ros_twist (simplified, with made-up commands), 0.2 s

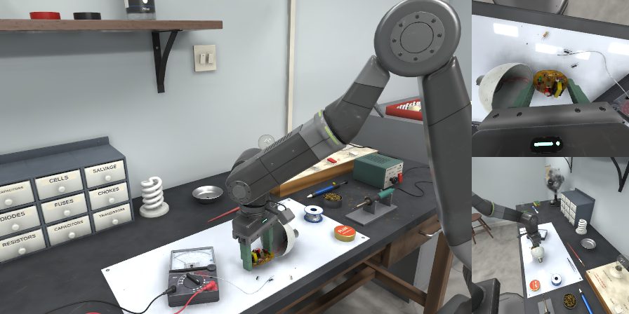R 243 -420 18, -7 -2 -100, 97 23 -7, 67. Camera 663 102 500, -54 -77 -33, -81 58 -3

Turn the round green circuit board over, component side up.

twist: {linear: {x: 0.000, y: 0.000, z: 0.000}, angular: {x: 0.00, y: 0.00, z: 0.00}}
gripper: {position: 0.082}
